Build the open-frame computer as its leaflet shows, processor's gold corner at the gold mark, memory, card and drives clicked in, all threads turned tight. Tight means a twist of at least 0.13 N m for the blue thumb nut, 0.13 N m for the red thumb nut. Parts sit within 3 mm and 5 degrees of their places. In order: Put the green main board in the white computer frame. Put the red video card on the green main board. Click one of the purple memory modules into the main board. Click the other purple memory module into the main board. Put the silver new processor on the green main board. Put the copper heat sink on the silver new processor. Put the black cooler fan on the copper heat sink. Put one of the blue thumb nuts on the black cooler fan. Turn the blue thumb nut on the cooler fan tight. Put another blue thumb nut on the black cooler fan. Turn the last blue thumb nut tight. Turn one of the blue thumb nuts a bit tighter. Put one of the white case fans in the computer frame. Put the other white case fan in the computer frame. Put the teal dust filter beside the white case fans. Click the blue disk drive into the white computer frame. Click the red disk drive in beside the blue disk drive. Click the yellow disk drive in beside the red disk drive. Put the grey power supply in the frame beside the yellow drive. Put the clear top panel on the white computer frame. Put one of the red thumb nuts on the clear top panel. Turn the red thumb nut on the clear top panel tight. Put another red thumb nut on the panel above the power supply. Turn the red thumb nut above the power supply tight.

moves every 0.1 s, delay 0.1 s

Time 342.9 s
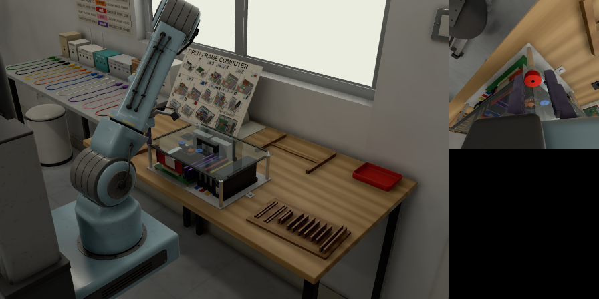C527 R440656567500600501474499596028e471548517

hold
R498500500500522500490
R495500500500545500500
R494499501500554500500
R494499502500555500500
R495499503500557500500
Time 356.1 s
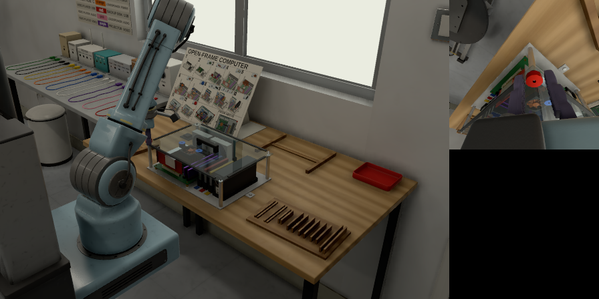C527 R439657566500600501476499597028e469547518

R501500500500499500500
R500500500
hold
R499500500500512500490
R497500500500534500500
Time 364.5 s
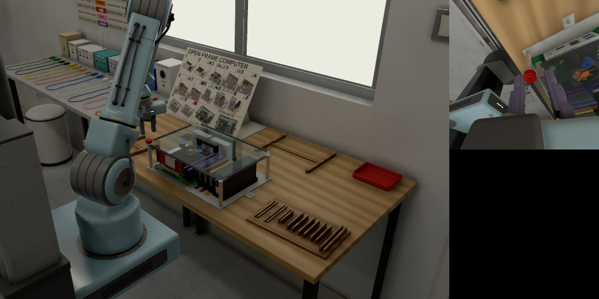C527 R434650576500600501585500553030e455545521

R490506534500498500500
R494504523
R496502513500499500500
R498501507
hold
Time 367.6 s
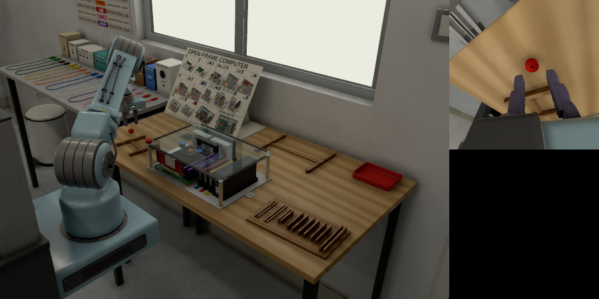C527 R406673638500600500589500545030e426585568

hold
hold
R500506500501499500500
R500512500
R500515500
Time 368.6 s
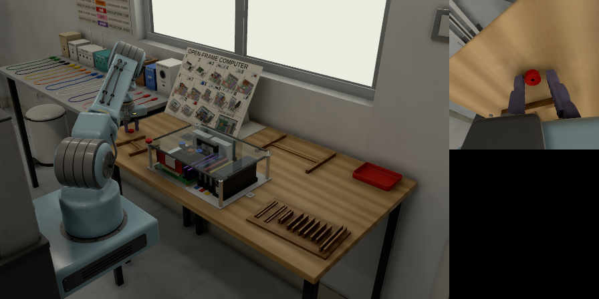C527 R406681638500600501589500545030e426589570

hold
R500500500500500500470
hold
hold
hold
hold
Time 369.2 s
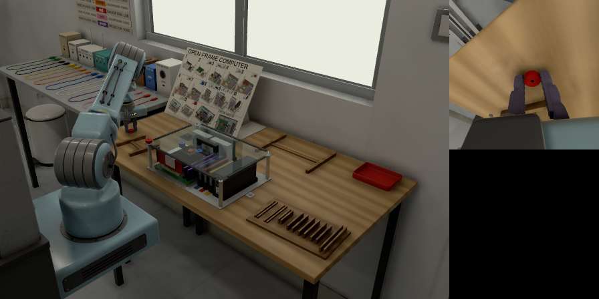C527 R406681638500600501589500545022e426589570

hold
hold
hold
R501488500
R502475498
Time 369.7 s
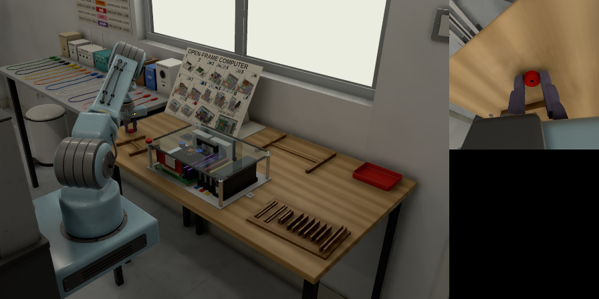C527 R406680638500600501589500545021e426588569

R507460494
R515453490
R527456482
R538466474e529464474
R546479468499501500500e534468472
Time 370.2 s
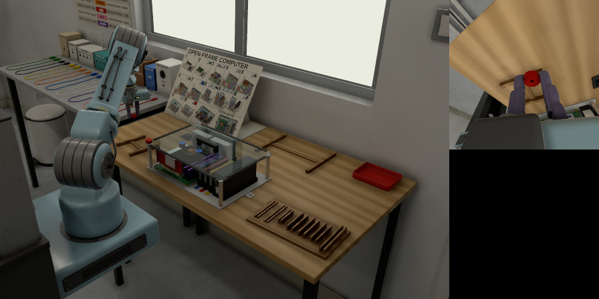C527 R415659632500600501589500545021e435570559

R549490466
R550495466
R551497466500501500500
R550497466
R550497465500501500500
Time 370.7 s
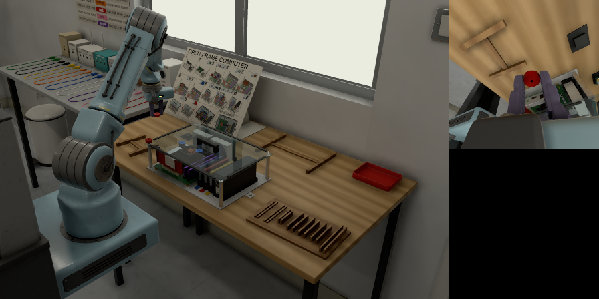C527 R442654614500600501590500544021e452557544

R551497465
R550498466500501500500
R550498466
R550497465499501500500e525493471
R550497466499502500500
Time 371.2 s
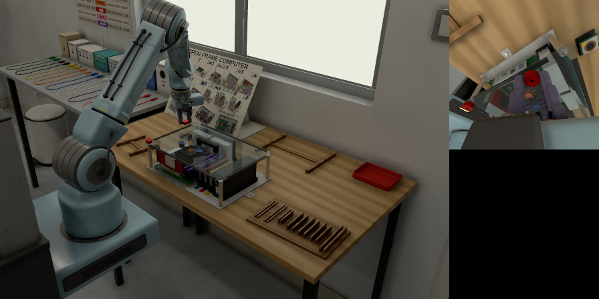C527 R470653595500600501591500542021e465551528

R550498466
R550497466500501500500
R551497466
R551497466500501499500
R550498466
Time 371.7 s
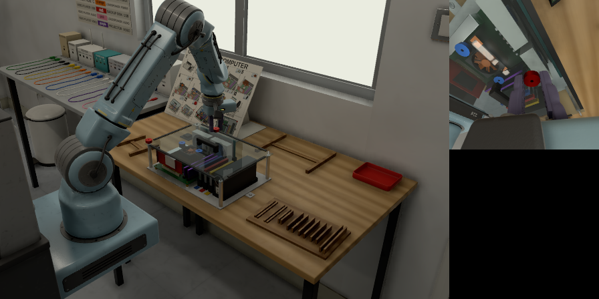C527 R497651576500600501591500540021e476550514

R550497466500501500500
R550498466
R549497466500501500500
R546498468
R537502475e517510482
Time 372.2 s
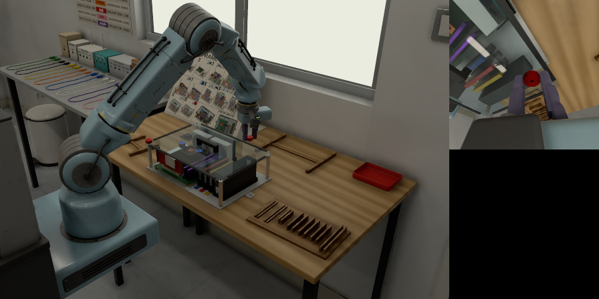C527 R525650557500600501592500539021e486553501

R525505484
R513506492
R505506496
hold
R500501500500501500500
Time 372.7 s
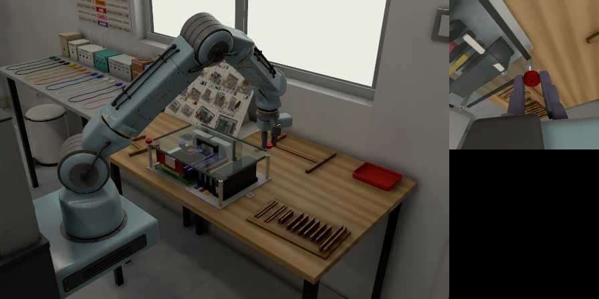C527 R534652551500600501592500539021e491556498

hold
hold
hold
R500502500501498500500
R500504499501496500500
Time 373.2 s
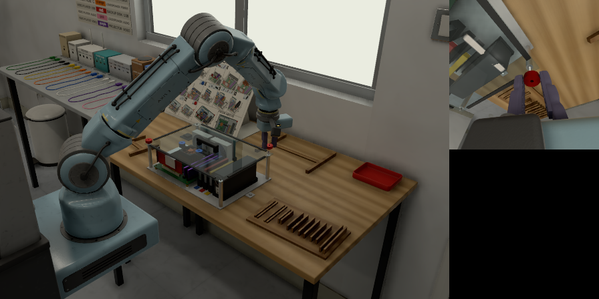C527 R534653551500600501592499539021e491556498

R500505498500493500500
R500504498500490500500
R500503499500487500500
R500502499500485500500
R500502500500484500500
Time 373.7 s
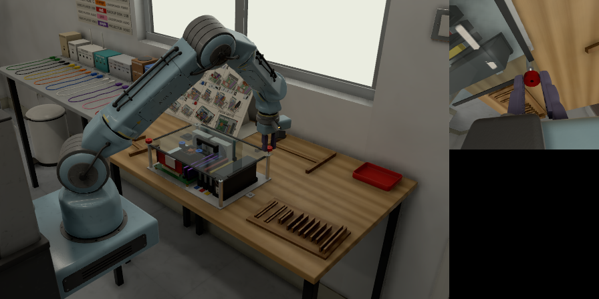C527 R534654550500600501582499557021e492557496

R501501500500484500500
R502501500500484500500
R502502500500484500500
R502503500500485500500
R501505500500486500500
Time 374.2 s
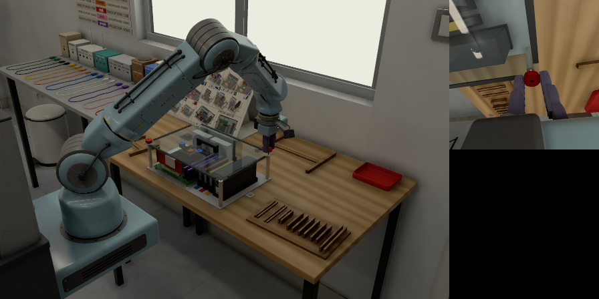C527 R535655549499600501562500579021e494559495

R501505500501490500500
R501505501501495500500
hold
hold
R499502503500523500505
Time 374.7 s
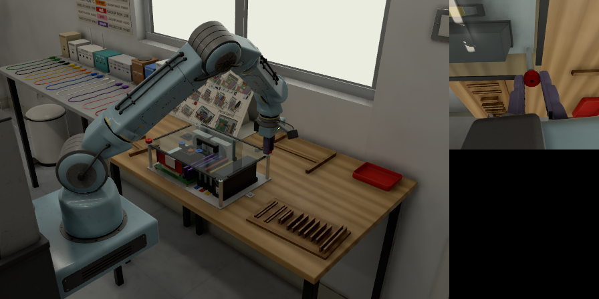C527 R535656549500600501554499584021e495560494

R498502504500545499500
R498502506499554499500
R499502506500556500500
R500502507500556500500
R501502507500557500500
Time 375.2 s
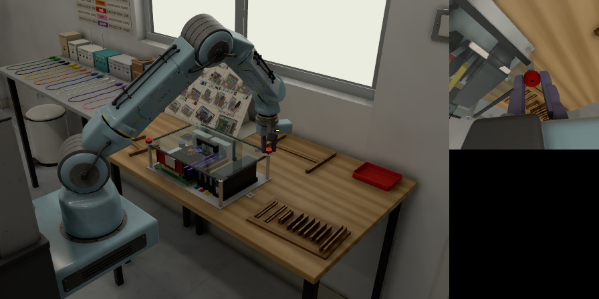C527 R534656551500600501600500505022e489556502

R502502507500557500500e493499516
R503502506500558500500
R504502506501559500500
R505502505500560500500
R506502504500559500500
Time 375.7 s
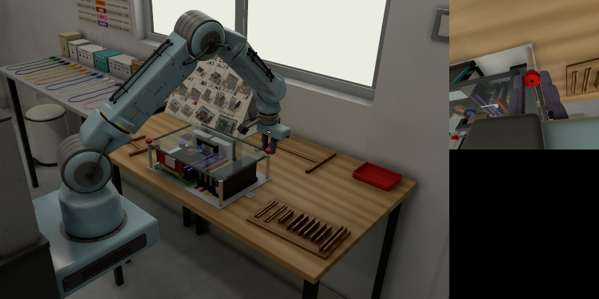C527 R535656554501600500552500414022e485556512

R506502503500559500500
R506502501501559500500
R506502500501560500500
R506502499500560500500
R505502498500560500500
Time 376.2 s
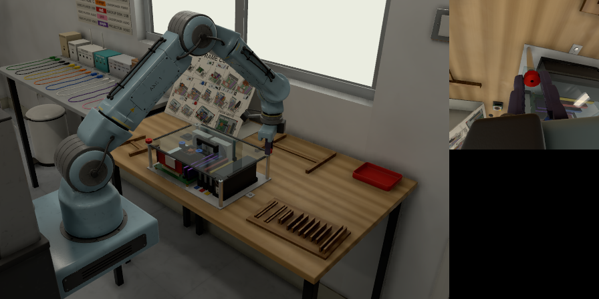C527 R538656553500600500447500415022e480557521

R504501498500555500500
R503501498500547500500
R502501499500537499500
R501501500500524499510
R501501502501499500506
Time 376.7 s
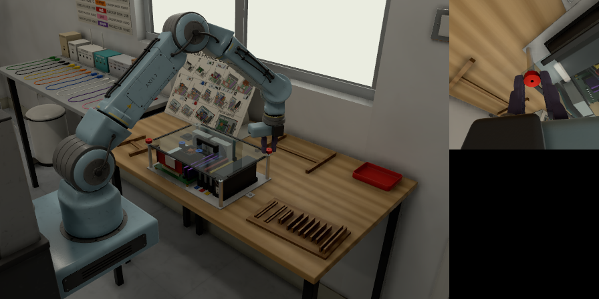C527 R539656552501600500403500475023e476558528

R501501505501467500500e509499488
R500500505500448499500e511497483
R497499505500443499500
R495499505500442500500
R494500503500441500500
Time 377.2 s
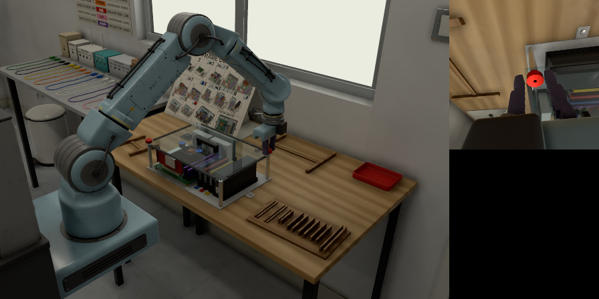C527 R538656555501600501457501410028e481557520

R493500501500442500500
R493500500500442500500
R494500499500442500500
R494500497500442500500
R495499496500441500500
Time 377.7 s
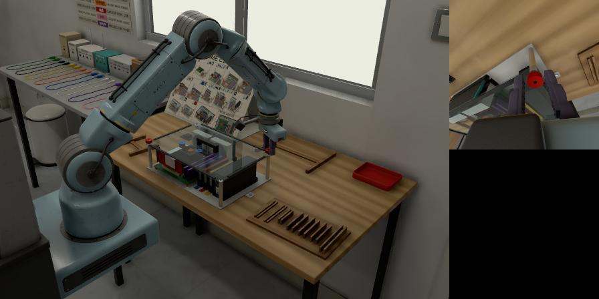C527 R535656554500600501561500421028e485556511

R496500495500442499500
R497501494500443500500
R498500493500444500500
R500500494500445500500e511504480
R501500494500444500500e512505480
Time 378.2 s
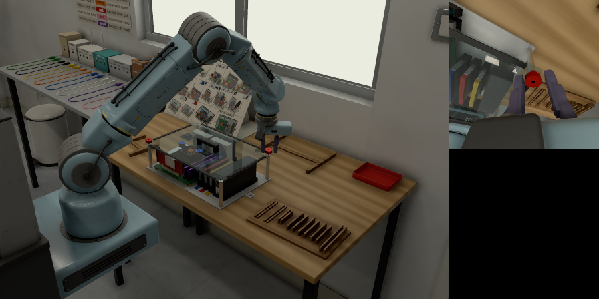C527 R533656551500600501599500516028e490557501

R502500494500447500500e511505482
R503500495500453500500
R503500497500463500500
R503500500500475500500
R502500502500495500490
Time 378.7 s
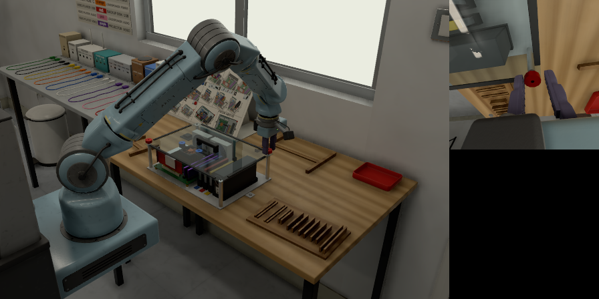C527 R534656549500600500559500581028e495559495

R501500503500525500500
R499500505501546499500
R498500507501555499500
R499500507500556500500
R500500507500557500495
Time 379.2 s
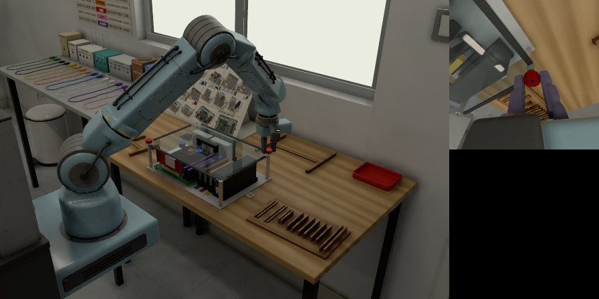C527 R534656551500600500598500519022e491557501

R501500507500557499500
R503500507500559500500
R504500507501560500500e492500516
R505500506500559499500e492500516
R505499505500560499500
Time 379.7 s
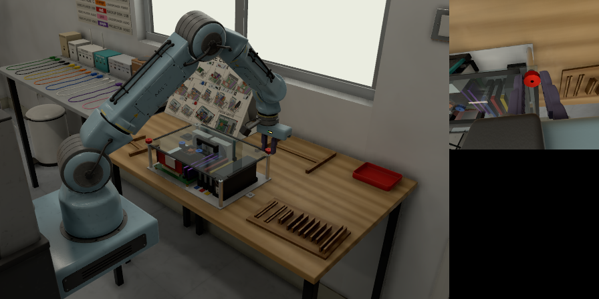C527 R535656553500600500563500422022e486556510

R506499504500559500500
R506499503501560500500
R506499501500559499500
R506499500500561499500
R505499499500561500500
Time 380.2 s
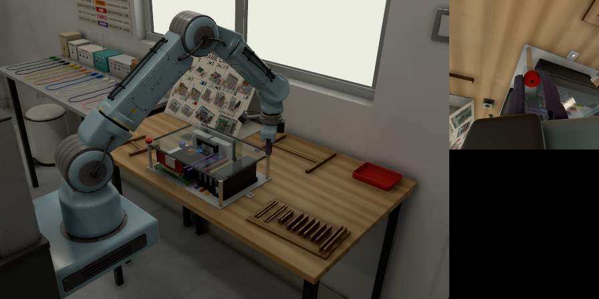C527 R538656554501600500459500409022e481557520

R505499498500558500500
R503499498500552500500
R502499499500544499500
R502499499500532499500
R501499500501520500500
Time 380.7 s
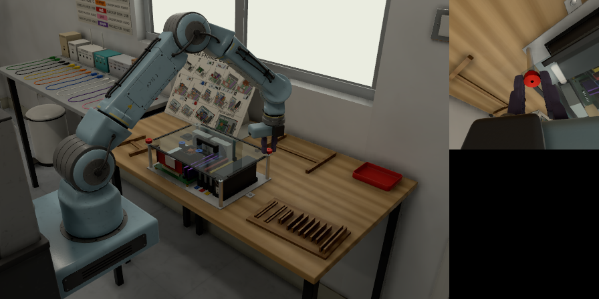C527 R539656552501600499404500472022e476558527

R501499501501510500500
hold
hold
R501499505500477500510
R501499508500452500506
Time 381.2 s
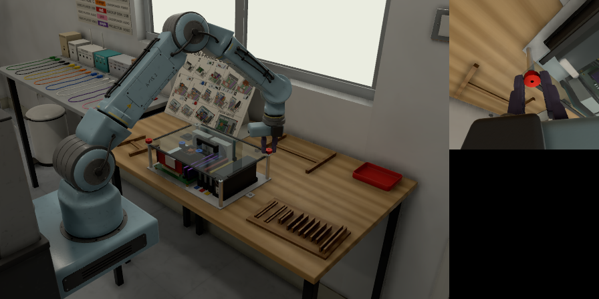C527 R539656552500600500406500467025e477558527

R498500507500442500500
R496499505501442500500
R495499504501441500500e510496480
R494500502500442499500e509497481
R493500500500442499500
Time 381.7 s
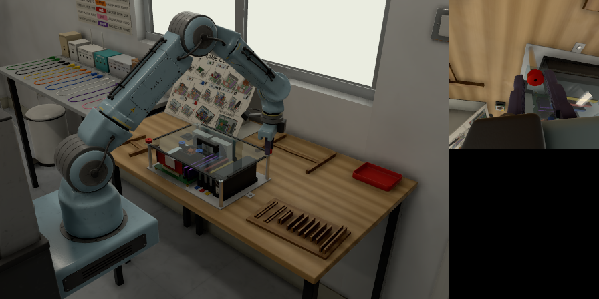C527 R537656555501600501487501401028e482557517

R493500500500442500500
R494500498500442500500
R494500497499441500500
R495500495500441500500
R497500494500443500500
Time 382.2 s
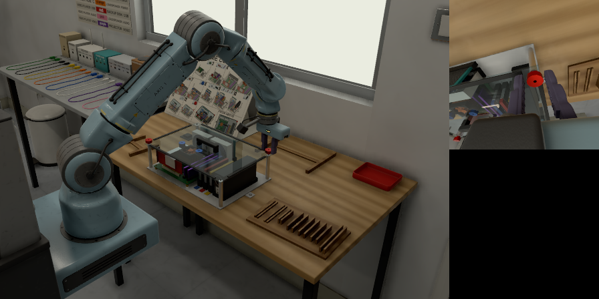C527 R534656554500600501583500444028e486556508

R498500494500444500500
R499500494500443500500
R500501494500444500500
R501501494500445500500
R502500495500449500500
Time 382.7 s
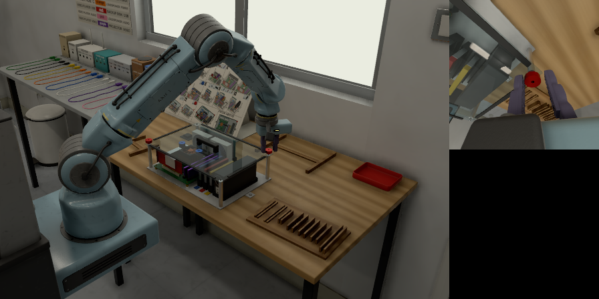C527 R533656551500600501590499544028e492557499

R503500495500456500500e511506484
R504500498500467500500
R503500500500481500490
R501500503500508500500
R499500504501536500500
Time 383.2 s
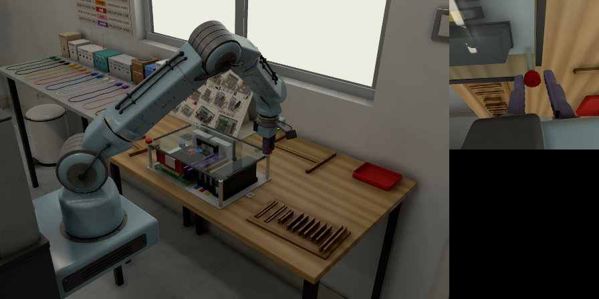C527 R534656549500600500563500578022e495559495

R499500506501551499500
R499500507500556499500
R500500507500557500495
R501500507501557500500
R502500507500558500500
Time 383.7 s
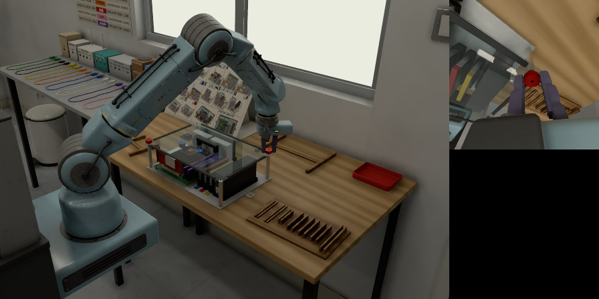C527 R534656552500600501599500490022e489556503

R503500507500559500500
R504500506500560499500
R505499505500560499500
R505499504500560500500e492501516
R506499503500560500500e493502515
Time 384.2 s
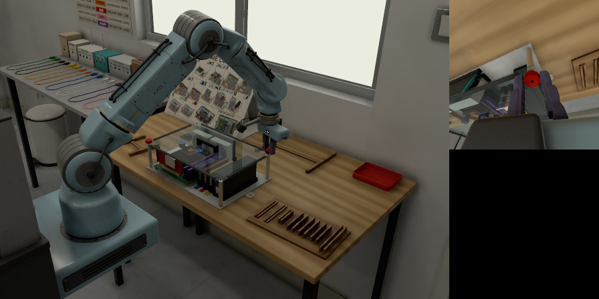C527 R536656554500600500537500407022e484556513

R506499502500560500500
R506499501500560499500
R505499500500560499500
R505499499500560500500
R504499499500556500500
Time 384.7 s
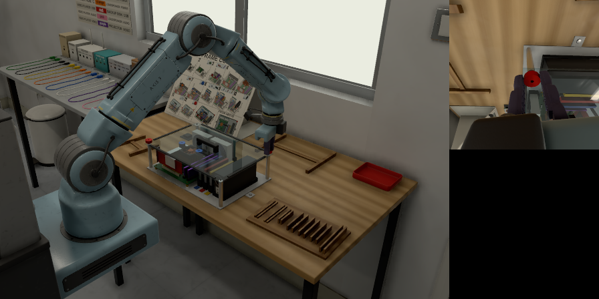C527 R538656553500600500434500425022e479557522

R503499499500550500500
R502499499501540499500
R501499500501528499500
R501499502501505500510
R501499506500473500506
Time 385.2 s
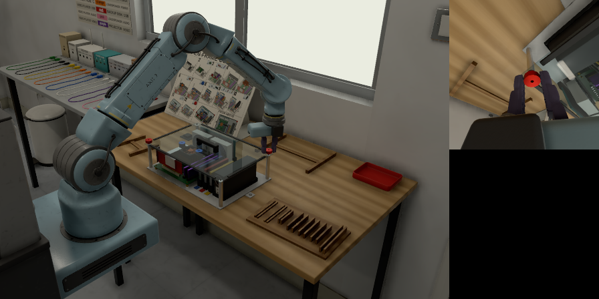C527 R539656552500600500404500472025e477558527

R500500507500451499500
R498499506500443499500
R496499504500442500500
R494500503500441500500e510497481
R493500502500442500500e510497480
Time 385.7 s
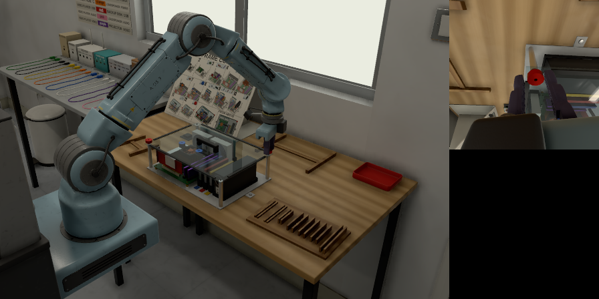C527 R538656555501600500474501404028e481557519

R493500500500442500500
R494500499500442500500
R494500497500442500500
R494500496500442500500
R496500495500442500500
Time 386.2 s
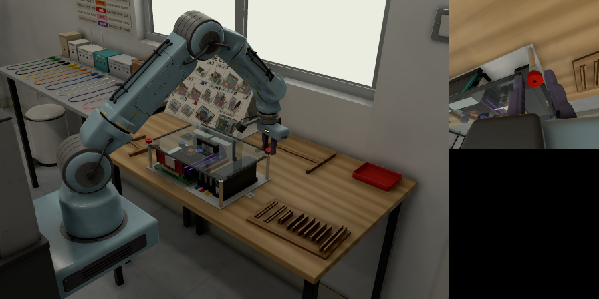C527 R534656554501600501574500433028e486556509

R497500494500442500500
R498500494500444500500
R500500494500444500500
R501501494500445500500
R502501494500446500500
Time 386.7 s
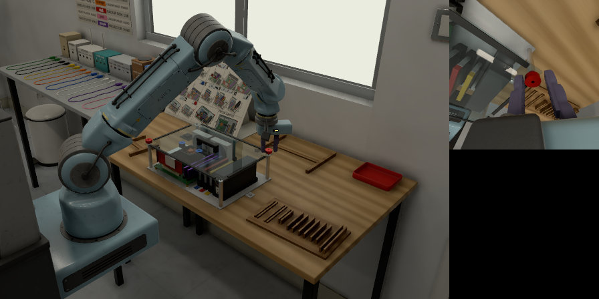C527 R533656551500600501594500533028e491557500

R502500495500452500500
R503500496500461500500
R504500499500473500500
R503500501500483500500
hold
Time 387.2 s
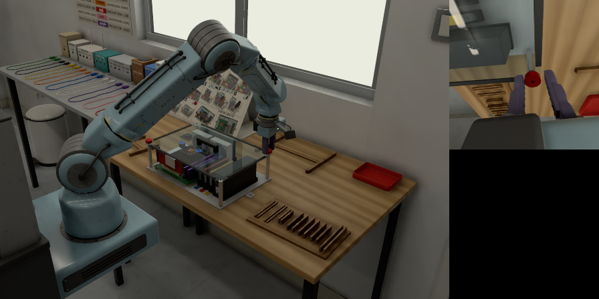C527 R534656549500600500556500583028e495559495

R503500502501498499500
hold
hold
hold
hold
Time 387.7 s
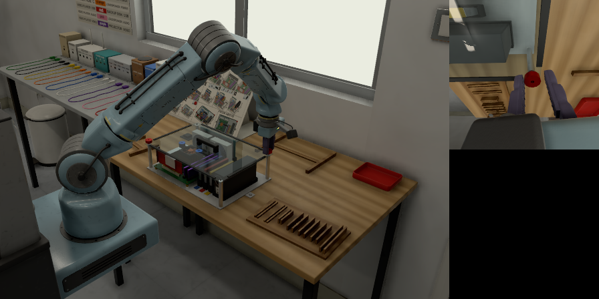C527 R534656549500600501554500584028e495559494

R501500503500523500490e498499504
R500500505500545500500
R499500507500555499500
R499500508500556499500
R500500508501557499500
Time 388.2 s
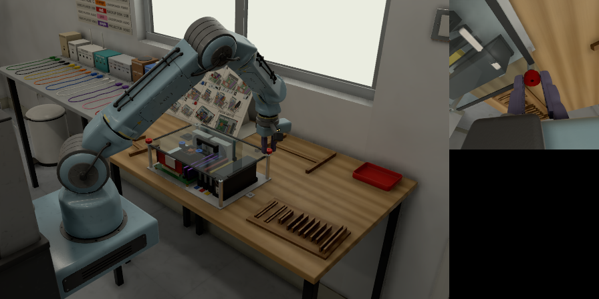C527 R534656551500600500596500527022e491557500

R501500508501557499494
R502500508500558499500
R503500508500559499500
R505500507500560499500
R505500506501559499500e493500516
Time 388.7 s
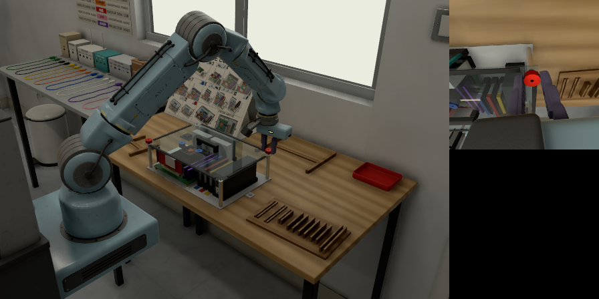C527 R534656553500600500569500428022e486556510

R506500505501559499500
R506500504500559500500
R506500502500560500500
R506499501500561499500
R506499500500559499500
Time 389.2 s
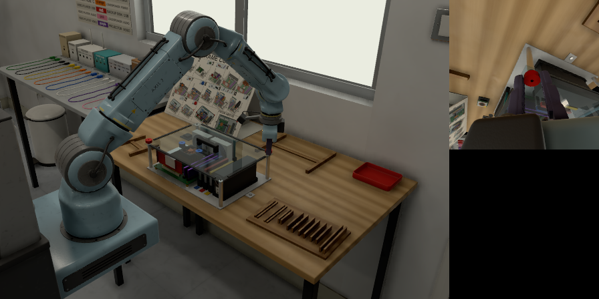C527 R537656554500600500467500406022e481557519

R505499499501559500500
R504499498501556500500
R503499499500548499500
R502499499500537499500
R502499500501524500510
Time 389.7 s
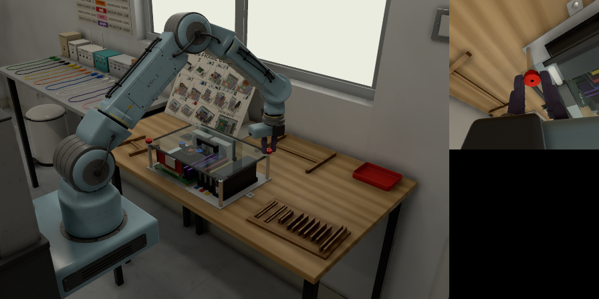C527 R539656552501600499405500468022e477558526

R501499503501499500506
R501500506500467499500
R499500506500448499500
R497499505500443500500
R495499504500441500500e511497481
